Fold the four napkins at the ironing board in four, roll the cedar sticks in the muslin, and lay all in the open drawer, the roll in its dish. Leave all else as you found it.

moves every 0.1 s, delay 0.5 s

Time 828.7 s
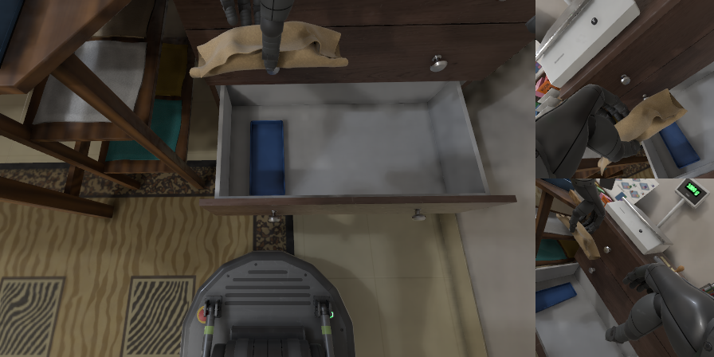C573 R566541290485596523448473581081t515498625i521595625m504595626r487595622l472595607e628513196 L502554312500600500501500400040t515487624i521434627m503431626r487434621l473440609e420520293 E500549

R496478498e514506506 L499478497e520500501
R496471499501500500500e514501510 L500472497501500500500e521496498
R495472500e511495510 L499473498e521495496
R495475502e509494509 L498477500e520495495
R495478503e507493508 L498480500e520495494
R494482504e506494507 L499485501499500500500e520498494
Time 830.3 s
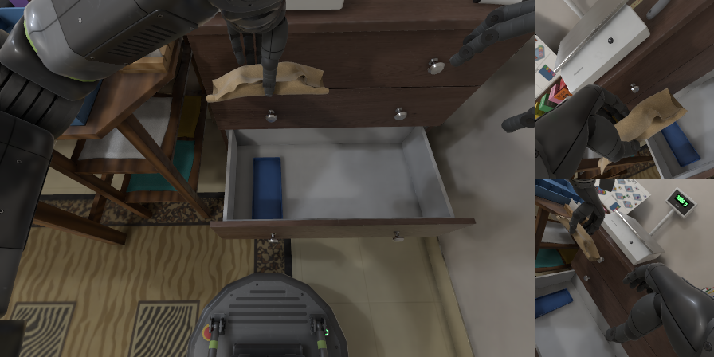C565 R565551306484596523448472581081t515498625i521595625m504595626r487595622l472595607e635539225 L501564329500600500501500400040t515487624i521434627m503431626r487434621l473440609e426551304 E500549

R495490514497505498500t500510500i500489500m500488500r500488500l500489500e492527539 L498511492500510499500e497490500
R496489516497506498500t500510500i500489500m500488500r500489500l500496500e491516535 L498515491500511499500e495492499
R497488518497507497500t500509500i500495500m500495500r500495500l500496500 L498518490500513500500e496497499
R497487519496507497500t500508500i500495500m500495500r500496500 L498519489500515500500e497505499
R497488518496507497500t500502499m500498499 L498520489500515500500e499510499
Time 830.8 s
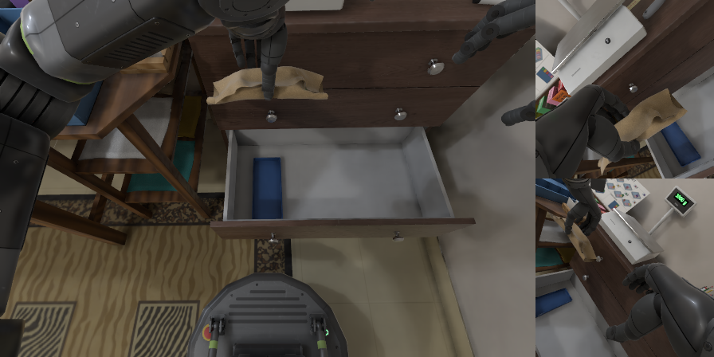C565 R565550308485596522450473582071t515503625i521589626m504589626r488589622l473587609e635546233 L501566328500600500497500400040t515487624i521434627m503431626r487434621l473440609e425551304 E500549

R497490518496507498500t500499500i500499500m500499500r500499500l500501500 L498521490500515499500
R497491517497508498500t499500500i500499500m500499500r500499500l500499500 L499520490500515499500
R497493517497507498500t500505500i500497500m500499500 L499520490500515500500
R497494516497507498500t500503500i500499500m500499500l500499500 L498520491500515500500
R497496515497506498500 L498520491500515500500
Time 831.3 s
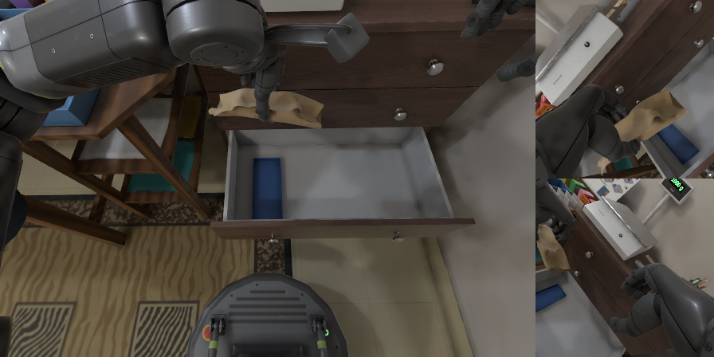C565 R565545317491598518458480588045t515516625i521576626m504577626r488577622l472578609e628555258 L501574324500600500475500403040t515487624i521434627m503431626r487434621l473440609e416551301 E500549

R497497515498506499500 L498520491500515499500e502517498
R497497515498505499500i500501500 L499520491500515499500
R498497514498505499500e501496499 L499520492500515499500
R497497514498505499500e502493497 L499520492500515500500
R497498514498506500500e502492497 L498521492500515500500
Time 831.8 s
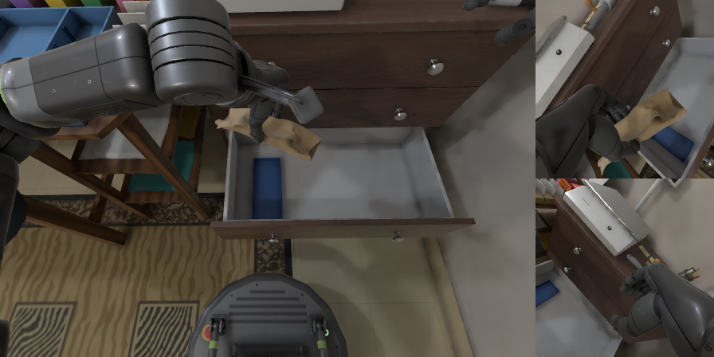C565 R565541325496599512469487594041t515519625i521574626m504575625r488576622l472578609e620552271 L501584319500600500451500413040t515487624i521434627m503431626r487434621l473440609e409558298 E500549

R497499514497506500500e502494498 L498521493500515500500
R497498513498505499500e502494498 L498521493500515499500
R498498512498505499500e502494498 L499520493500515499500
R497499512498505500500e502496498 L499520493500515500500
R497500512497506500500e501496499 L498521493500515500500
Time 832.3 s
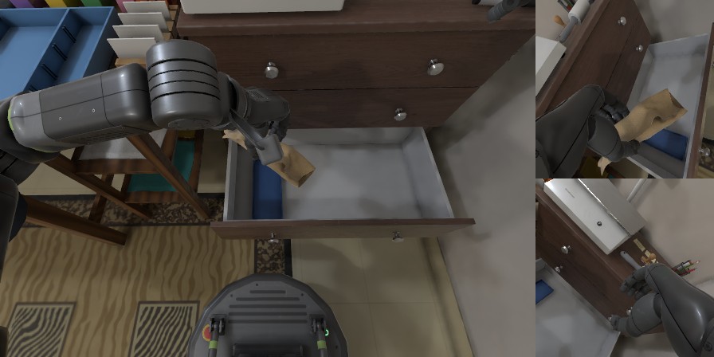C565 R565540333499600508477492597041t515518625i521575626m504575625r488576622l472578609e616548277 L501594315500600500429500429040t515487624i521434627m503431626r487434621l473440609e404566293 E500549

R497498511498505499500 L498520493500514500500
R498499510498505499500 L499519493500514500500
R498500510498504499500e502499498 L499518495500513500500
R498500507498504500500e504496495 L499515496500510500500
R497499505499503500500e506496493 L498511497500508499500
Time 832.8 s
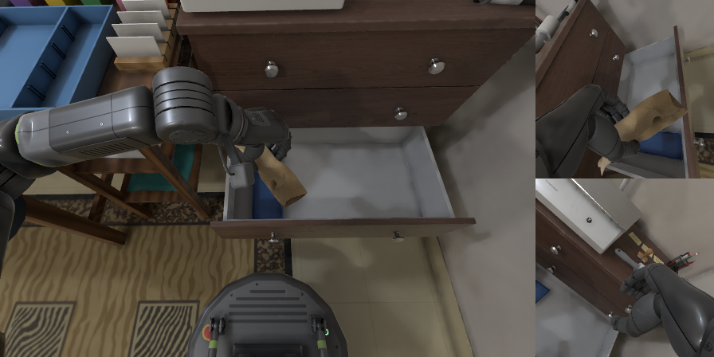C565 R564539339500600504487497599042t515518625i521575626m504575625r488576622l472578609e613543280 L501604312500600500413500450040t515487624i521434627m503431626r487434621l473440609e400570289 E500549

R498500502e507500493 L499506498
Re508503493
L499501499500500500500
hold
hold
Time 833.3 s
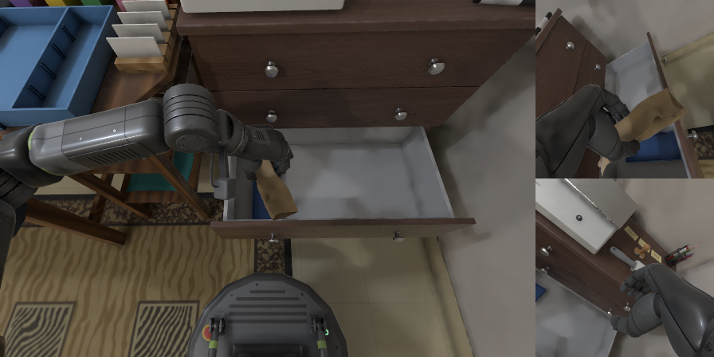C565 R563539345501600500495501600042t515518625i521575626m504575625r488576622l472578609e610539284 L501613309500600500405500470040t515487624i521434627m503431626r487434621l473440609e398574287 E500549

hold
hold
R498500499
R497499499
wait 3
L501504500
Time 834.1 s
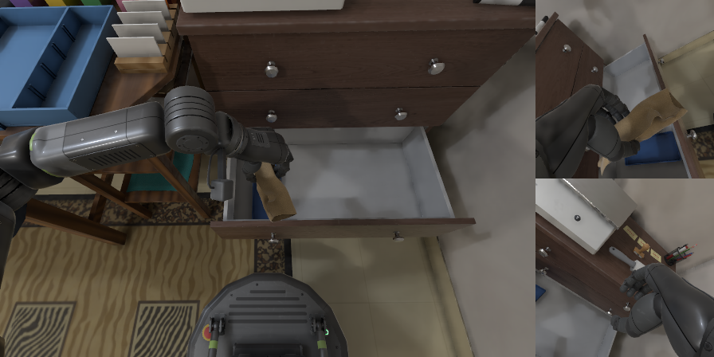C565 R563539345501600500495501600042t515518625i521575626m504575625r488576622l472578609e610538283 L501613309500600500404500473040t515487624i521434627m503431626r487434621l473440609e398574286 E500549

L504509500
L507515499500501500500
L509518499
L511521500
L511523500
L511524501
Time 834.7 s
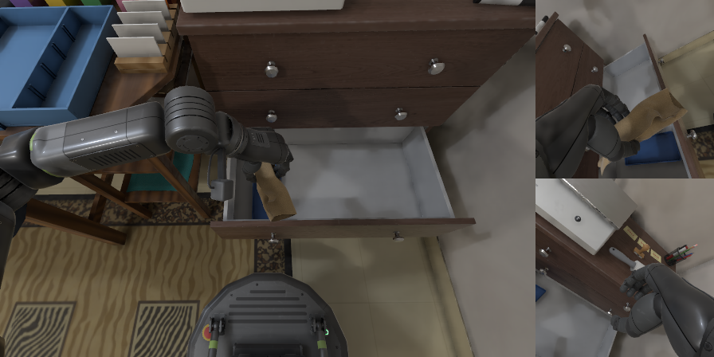C565 R563538345501600500495501600042t515518625i521575626m504575625r488576622l472578609e609538284 L501614309500600500404500473040t515487624i521434627m503431626r487434621l473440609e398575286 E500549

L510525501
L510524501
L509524501
L509524501
L507524502
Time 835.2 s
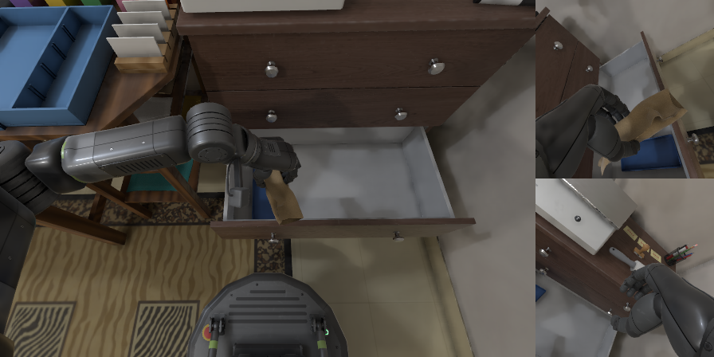C565 R563538345501600500495501600042t515518625i521575626m504575625r488576622l472578609e609538284 L506623309500600500404500473040t515487624i521434627m503431626r487434621l473440609e403580287 E500549

L507524503
L506524505
L506524508
L505523511e521504506
L504521511
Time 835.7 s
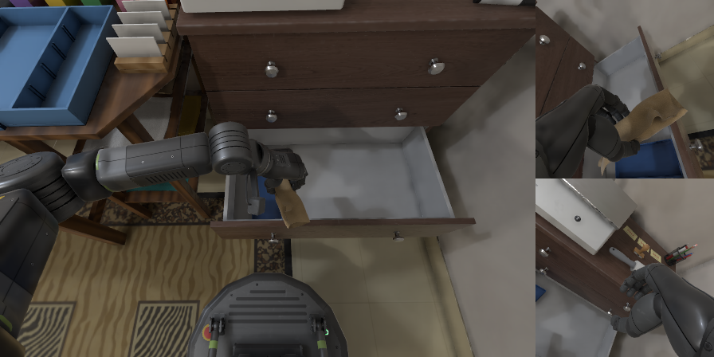C565 R563538345501600500495501600042t515518625i521575626m504575625r488576622l472578609e609537284 L511635310500600500404500473040t515487624i521434627m503431626r487434621l473440609e409586287 E500549

L503518511
L502515509
L501511507
L500506503
hold
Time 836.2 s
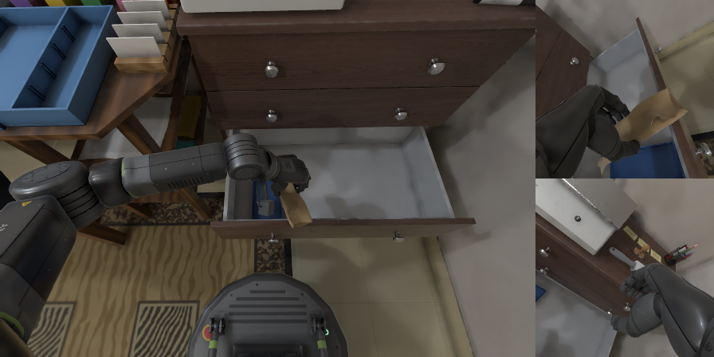C565 R563538345501600500495501600042t515518625i521575626m504575625r488576622l472578609e609537284 L515647314500600500404500473040t515487624i521434627m503431626r487434621l473440609e414591286 E500549

hold
hold
L499503502
L499506505500501500500
L499509509
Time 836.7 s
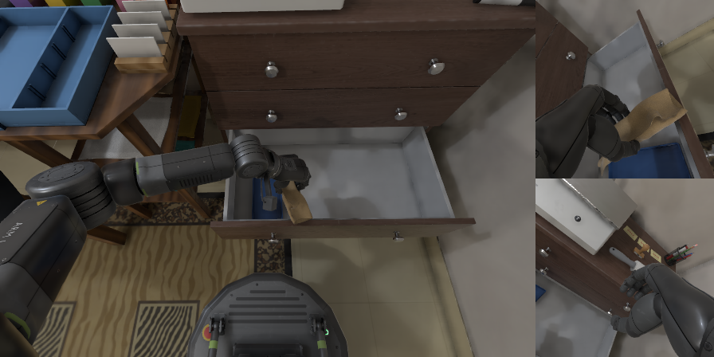C565 R563538345501600500495501600042t515518625i521575626m504575625r488576622l472578609e609538284 L516654318500600500404500473040t515487624i521434627m503431626r487434621l473440609e418592287 E500549

L499511511500501500500
L498513513500501500500
L497515514500502500500
L498516514
L498516513501502500500
L497515512
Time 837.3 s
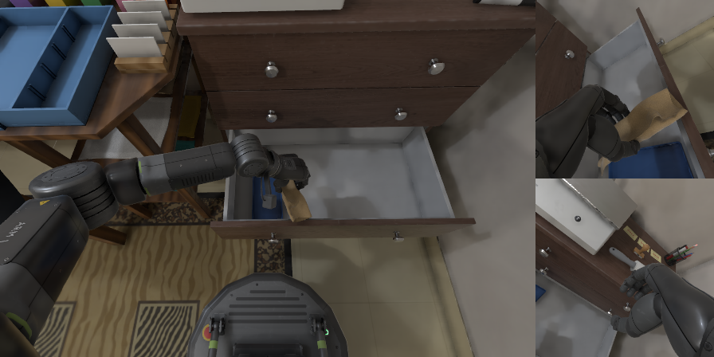C565 R563538345501600500495501600042t515518625i521575626m504575625r488576622l472578609e609538284 L516656320500600500403500474040t515487624i521434627m503431626r487434621l473440609e419593287 E500549

L496515512501502500500
L495516512500502500500
L494516511500504500500
L492516510500504500500
L490516509500505500500
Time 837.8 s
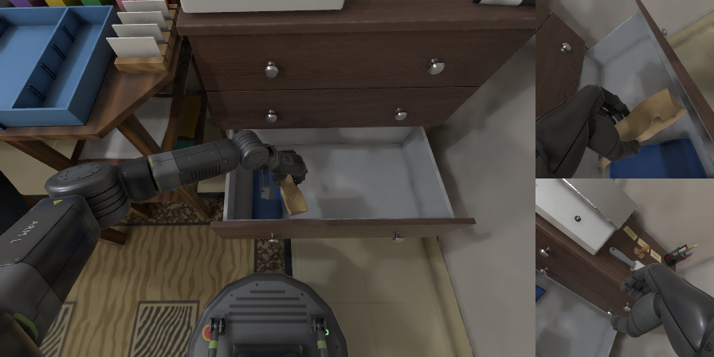C565 R563538345501600500495501600042t515518625i521575626m504575625r488576622l472578609e609538284 L515663327500600500403500477040t515487624i521434627m503431626r487434621l473440609e424594287 E500549

L488516509500505500500
L487516509501505500500
L486516507501505500500
L487516506500505500500
L486516506500505500500
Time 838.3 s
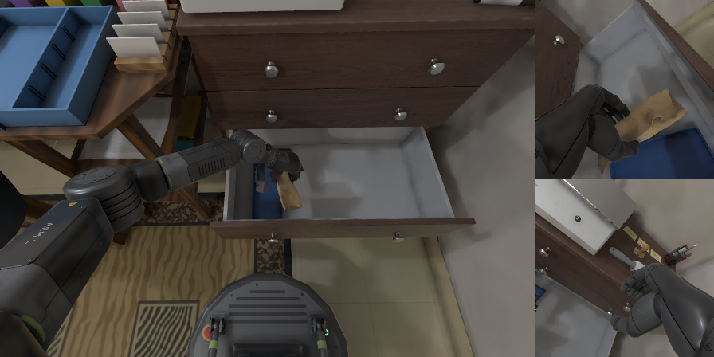C565 R563538345501600500495501600042t515518625i521575626m504575625r488576622l472578609e609538284 L513671333500600500402500482040t515487624i521434627m503431626r487434621l473440609e429596287 E500549

L487516505500505500500
L486514504501504500500
L488512502500504500500
L489510501500503500500
L493508501500502500500
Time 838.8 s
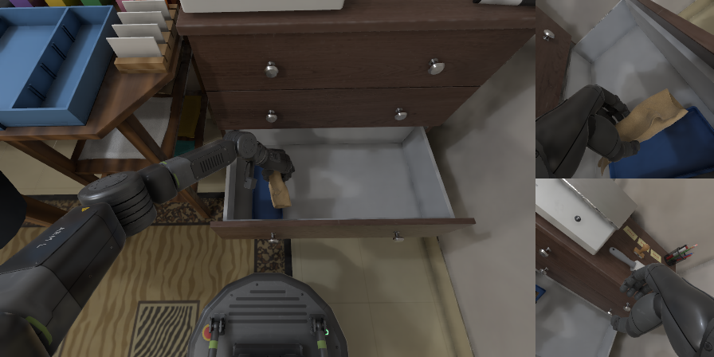C565 R563538345501600500495501600042t515518625i521575626m504575625r488576622l472578609e609538284 L507679337500600500400500491040t515487624i521434627m503431626r487434621l473440609e434599285 E500549

hold
hold
hold
hold
hold
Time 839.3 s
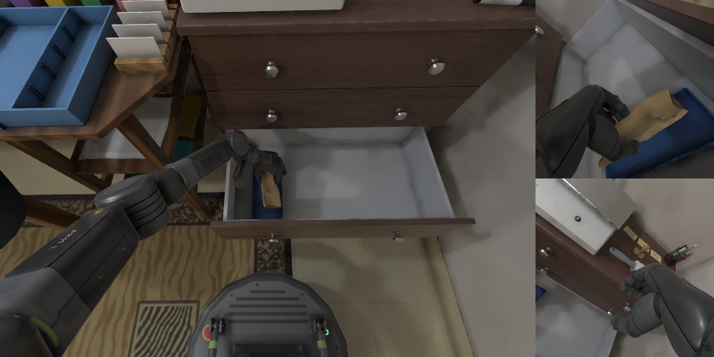C565 R563538345501600500495501600042t515518625i521575626m504575625r488576622l472578609e609537284 L501685339500600500400500498040t515487624i521434627m503431626r487434621l473440609e439600285 E500549

R499501499
Re506510496 L499501499
R499502500 L499502499e510503499
R498503500e504512498 L499503499e511505498
R499502499e504512498 L500503499e510506498
R498505499e504514499 L500504499500501500500e507507500
R498504499e505513499 L500505499e506508500
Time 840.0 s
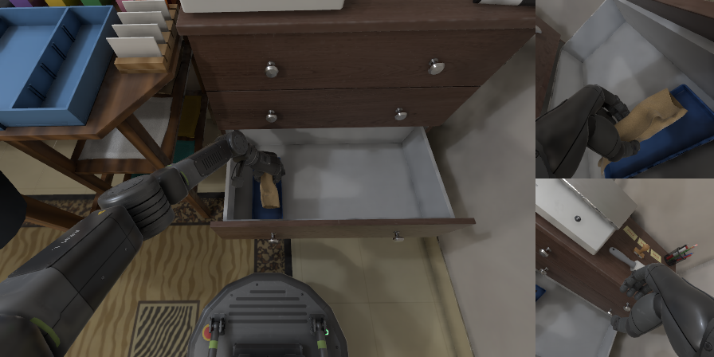C565 R563538345501600500495501600042t515518625i521575626m504575625r488576622l472578609e609538284 L500687339500600500400500499040t515487624i521434627m503431626r487434621l473440609e440600285 E500549

R498503499e505513498 L500503499e505507500
R499504499e505514498 L499505499e505508500
R499506499e505514498 L499505500e505508500
R499506499e505514499 L500505499e505509500
R498505499e505514499 L500505499e504509500
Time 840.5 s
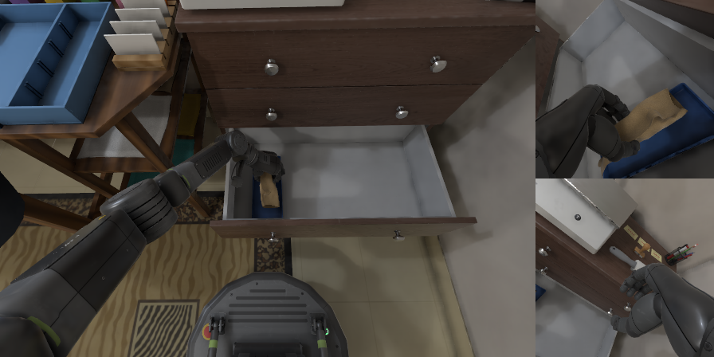C565 R563539344501600499495501600042t515518625i521575626m504575625r488576622l472578609e608540285 L500687338500600500400500499040t515487624i521434627m503431626r487434621l473440609e441603282 E500549

R498505499e505514499 L500506499e504510500
R498506499e505514499 L499506499e504510500
R499505499e505514499 L499505500e504509500
R499505499e505513499 L499505500e504509501
R499506499e505513499 L500506499e505509501
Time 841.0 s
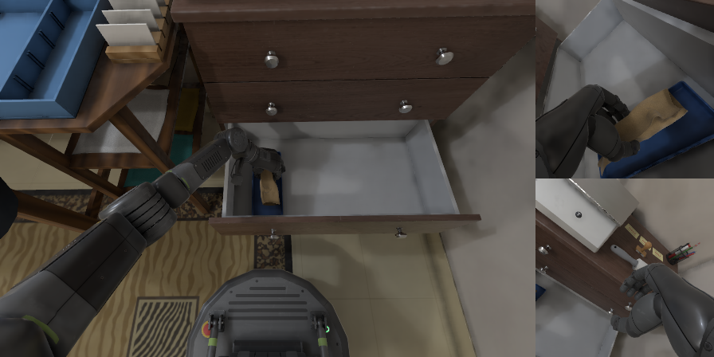C566 R563538342501600499495501600042t515518625i521575626m504575625r488576622l472578609e607542285 L500686337500600500400500499040t515487624i521434627m503431626r487434621l473440609e440604279 E500549

R498505499e505513499 L500506499e505509501
R498505499e505513499 L499505499e505509501
R498505499e505512498 L499505500e505508501
R499505499e506511497 L499505500e505508501
R499504499 L500504500e505507501
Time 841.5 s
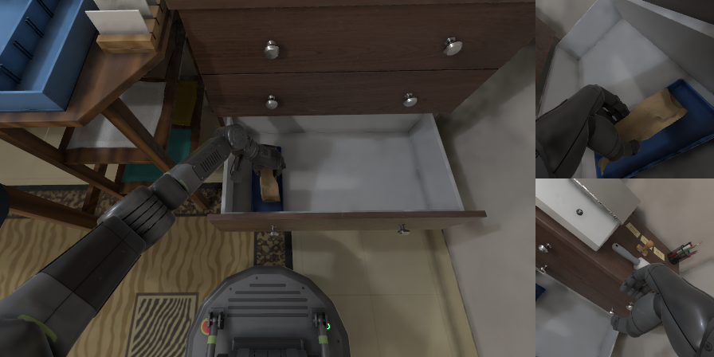C567 R563536340501600499495501600042t515518625i521575626m504575625r488576622l472578609e606543285 L500684334500600500400500499040t515487624i521434627m503431626r487434621l473440609e439606275 E500549

R499503499 L500504499e505506501
R498502499 Le505505501
R498502499 L500503499
R498503499 Le507503501
L499502500
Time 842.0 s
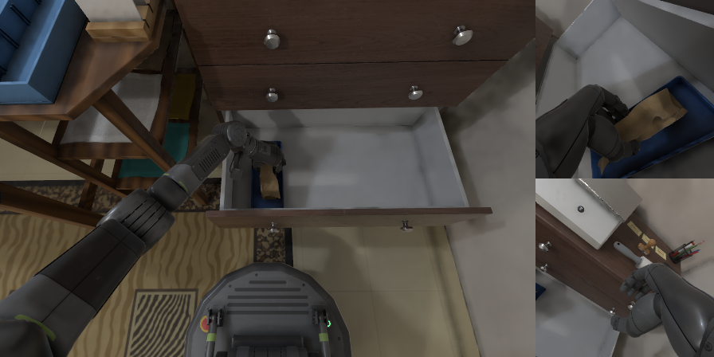C569 R563535337501600500495501600042t515518625i521575626m504575625r488576622l472578609e605543285 L500683332500600500400500499040t515487624i521434627m503431626r487434621l473440609e439608272 E500549

R499502499
hold
Le507501501
Re510503492
hold
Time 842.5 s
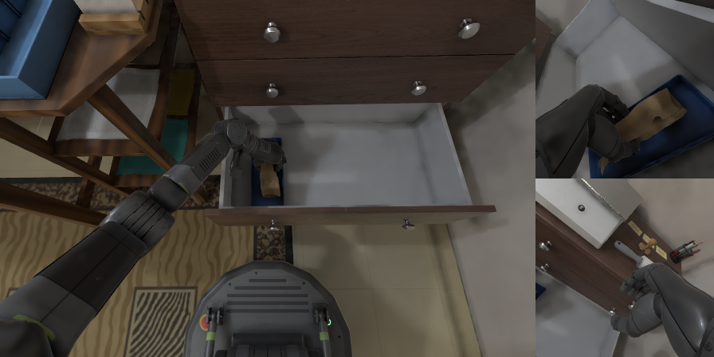C569 R563534336501600500495500600042t515518625i521575626m504575625r488576622l472578609e604543285 L500682330500600500400500499040t515487624i521434627m503431626r487434621l473440609e439609270 E500549

R499499499
hold
hold
hold
hold
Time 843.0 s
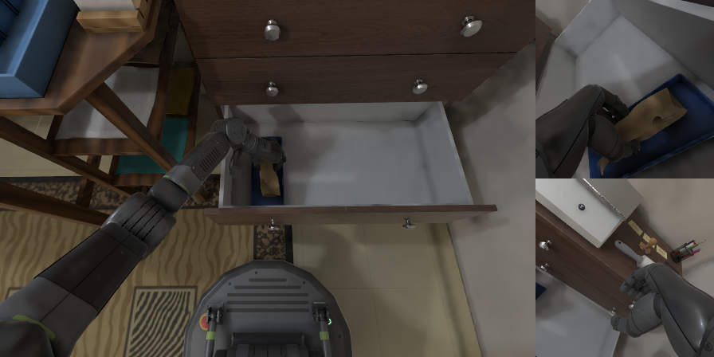C570 R563533335501600499495501600042t515518625i521575626m504575625r488576622l472578609e605542284 L500682330500600500400500499040t515487624i521434627m503431626r487434621l473440609e440609269 E500549

L500501499
L500502499
L501504499
L501505499
L501504500
L500504500
L500505500
L499506499
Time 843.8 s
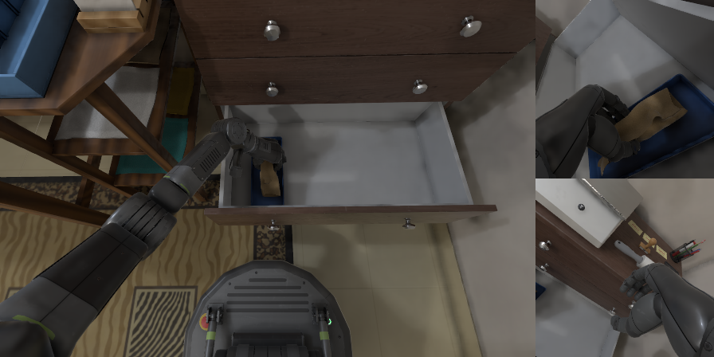C570 R563533335501600500495501600042t515518625i521575626m504575625r488576622l472578609e605542284 L500682330499600500400499499040t515487624i521434627m503431626r487434621l473440609e440609269 E500549

L500505499500499499500
L500505499
L500505499
L500505500
L499505499
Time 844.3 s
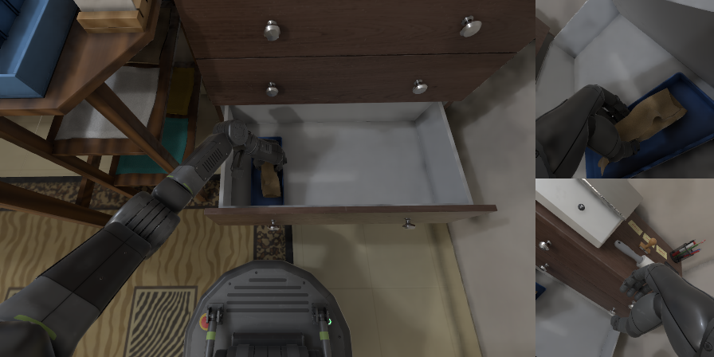C570 R563533335501600500495501600042t515518625i521575626m504575625r488576622l472578609e605542284 L501684330499600500400499499040t515487624i521434627m503431626r487434621l473440609e442609269 E500549

L499505499
R499500499 L499500499
Li500511497
hold
hold
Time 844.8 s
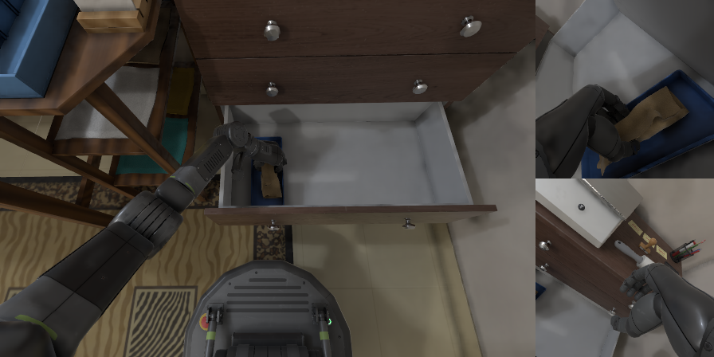C570 R563533335501600500495501600042t515518625i521575626m504575625r488576622l472578609e605542284 L501686330500600500400500498040t515487624i521434627m503431626r487434621l473440609e443609269 E500549

hold
hold
hold
hold
hold
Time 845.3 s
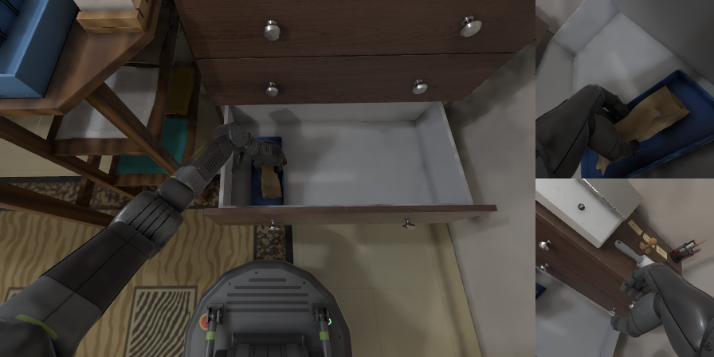C570 R563533335501600500495501600042t515518625i521575626m504575625r488576622l472578609e605542284 L501686330500600500400500498040t515487624i521434626m503432626r487434621l473440609e443609269 E500549

hold
hold
L499501499
Lt500487499i500507498m501503499r500498500l499497500
L498501499t500494500i500495500m500494500r500491501l499487501
L498501500500501500500t500501500i500485499m500487499r500484500l499479501
L498501499t500504500i500483499m500486499r500484500l500482500
L499501499t500506500i500484498l501486499
L498502499t500503500i500493499l501492499
Li500499500
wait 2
Li500501500
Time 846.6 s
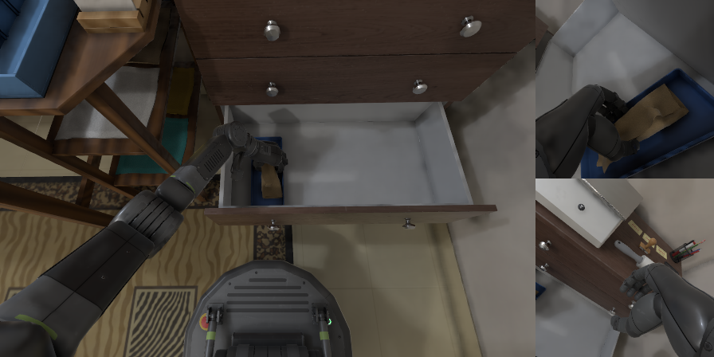C570 R563533335501600500495501600042t515518625i521575626m504575625r488576622l472578609e605542284 L501687330500600500400500499051t515487624i521422626m504421625r487420622l471422611e443608270 E500549

hold
hold
Lm500499500
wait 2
L499498499
L499496499
L499494500
L500492500
L500490499
L500489499
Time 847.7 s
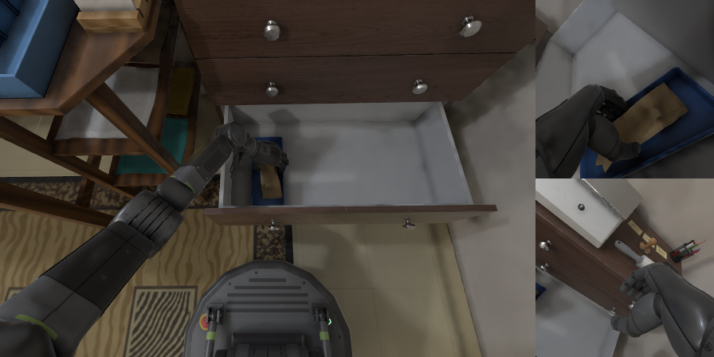C570 R563533335501600500495501600042t515518625i521575626m504575625r488576622l472578609e605542284 L500687330500600500400500499058t515490624i521417625m504417625r487416622l472414610e443609270 E500549

L500489500501499500500
L500489499
L501489498500499500500
L501489498
L502489498500499500500
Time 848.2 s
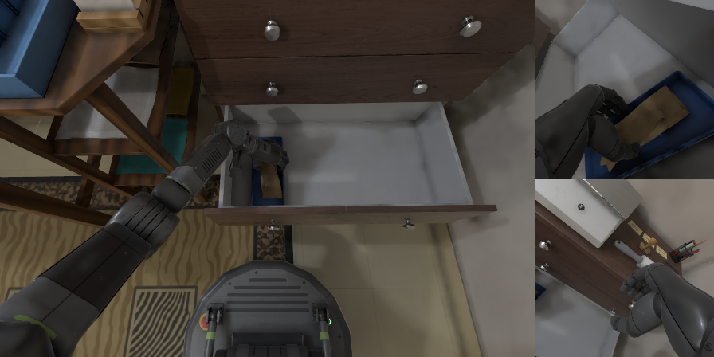C570 R563533335501600500495501600042t515518625i521575626m504575625r488576622l472578609e605542284 L500683330500600500400500499059t515490624i521417625m504416625r487416622l472414610e441609269 E500549

L502489497500499500500
L503490497500499500500
L503491497500499500500
L502494498500499500500
L501495498
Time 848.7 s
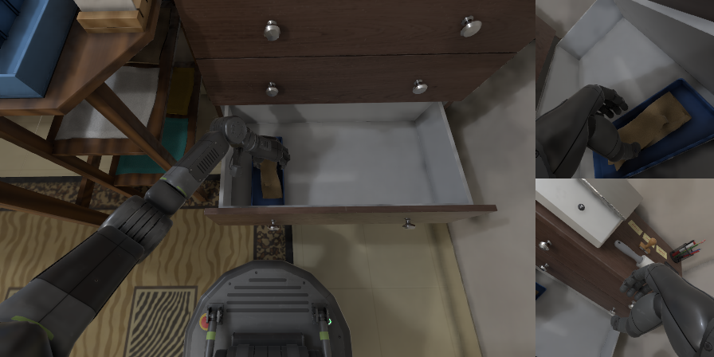C570 R563533335501600500495501600042t515518625i521575626m504575625r488576622l472578609e605542284 L501677330500600500400500498059t515490624i521417625m504416625r487416622l472414610e438610267 E500549

hold
hold
L500501500
hold
hold
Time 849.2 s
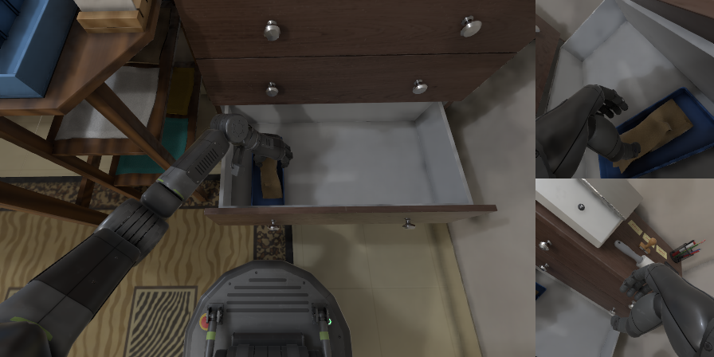C570 R563533335501600500495501600042t515518625i521575626m504575625r488576622l472578609e605542284 L502672328500600501400500496059t515490624i521417625m504416625r487416622l472414610e436611266 E500549

R496503500501500500500t500495500i500505500m500505500r500505500l500505500 L500494499500498499500t500506500i500494500m500495500r500495500l500495499
R493507501t500489500i500511500m500511500r500511500l500511500e512505490 L500486498500497498500t500511500i500489500m500489500r500489500l500491497
R490512502502500500500t500484500i500516500m500516500r500515500l500514498e515504487 L501478497500495498500l500491497
R489515502t500484500i500515500m500515500r500515500l500513497e517504485 L501472496500494498500i500494500
R487518503502500501500e516505486 L501467496501493497500
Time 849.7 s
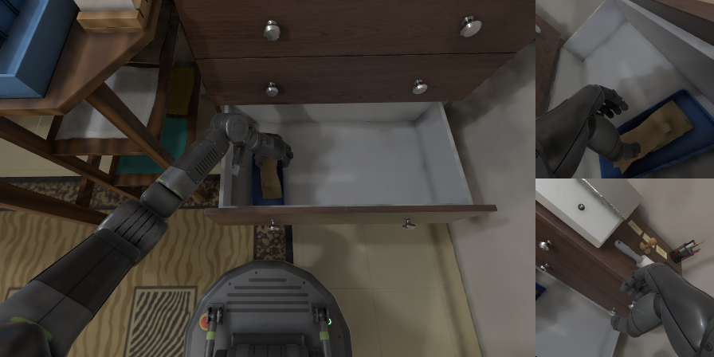C570 R563533335501600500495501600042t515518625i521575626m504575625r488576622l472578609e605542284 L502672328500600500400500496059t515490624i521417625m504416625r487416622l472414610e436611266 E500549

R486520504503500501500e515505486 L501464496501492496500
R486520504503500501500e515505486 L500464496500491496500
R487517502503500500500e512507488 L500465496500491496500
R489517502503500501500 L499469497500491497500
R489516502 L499469498501490496500
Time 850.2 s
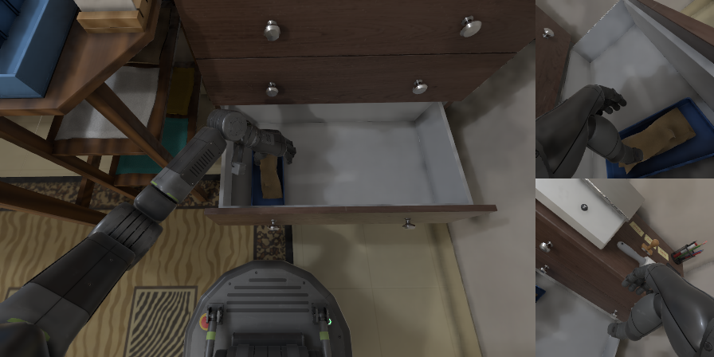C570 R561537336501600502495498600071t515504625i521590626m504590626r488591622l472592608e607542282 L503664328502600501401502490080t515500625i521406625m504406625r487405622l472405607e432612264 E500549

R490515502502500502500 L499472499501488496500
R490513501501499502500 L498473499501486495500
R491513500501499502500 L497474499502486495500
R491513501501500502500 L496474499502486495500
R491514501502500503500 L496474498502486495500
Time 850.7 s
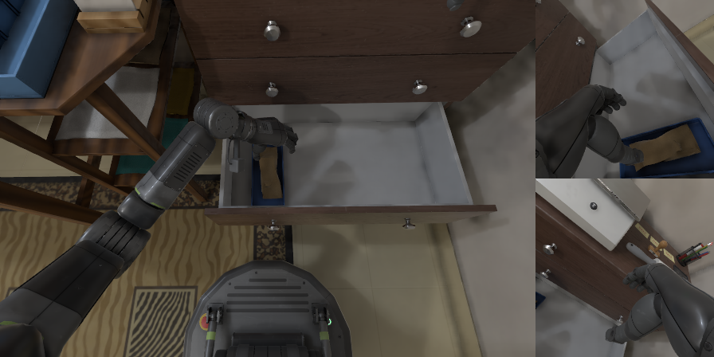C570 R555547339500600507495493600081t515498625i521594626m504594626r487595622l472596607e610544280 L504646326508600503404508475081t515501624i521405625m504405625r487405622l472404606e427613261 E500549

R491513500 L496474499502485495500
R492513500501499503500 L495475498502485495500
R491512500501499503500 L494476499502485496500e505501501
R492512501 L494477499502486496500e501499505
R492511500501500502500 L494477500503486496500e504499505
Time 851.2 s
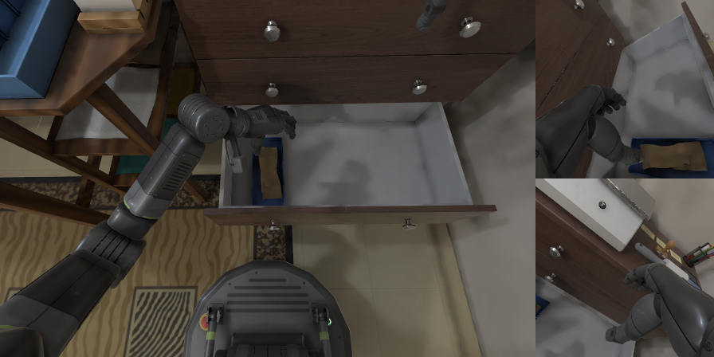C570 R550554340497600509495491599081t515498625i521594626m504594626r487595622l472596607e610549280 L503631326515599508413517454081t515501624i521405625m504405625r487405622l472404606e425615257 E500549

R492511500502499502500 L493478499502486495500e511502501
R492511500502499503500 L493478498502485495500e510501503
R493510501501500503500e507513490 L492480499502485495500e506499506
R493510500501500503500 L491481499502485495500e508499506
R493509500 L491481499502486495500e514501504
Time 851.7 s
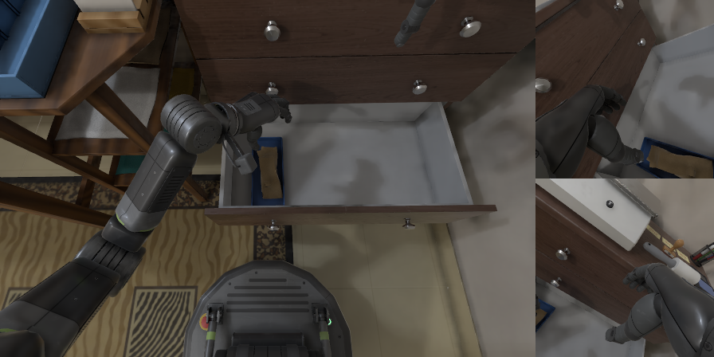C570 R546560340492599511495489599081t515498625i521594626m504594626r487595622l472596607e610553279 L501618326519597516430525433081t515501624i521405625m504405625r487405622l472404606e424616253 E500549

R494509500501500502500 L491482499502486495500e513500506
R494509500501499502500 L490483499502485496500e509498509
R495508499502499503500 L489485499502485496500e509498509
R496506499 L489485500502485496500e509497510
R497506499501500502500 L489488500502486495500e508497511
